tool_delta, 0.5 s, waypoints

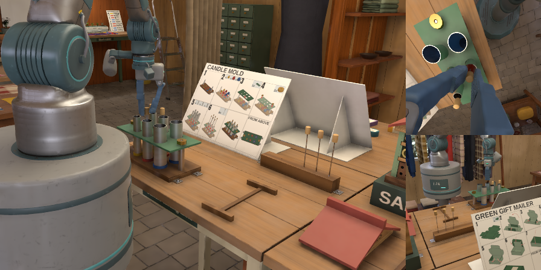R -173 340 1183, 0 100 -1, -100 0 -6, 14. Base. Camera 522, 1 33 94, 100 -3 0

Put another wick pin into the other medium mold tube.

R500501507500500500498 B500500500
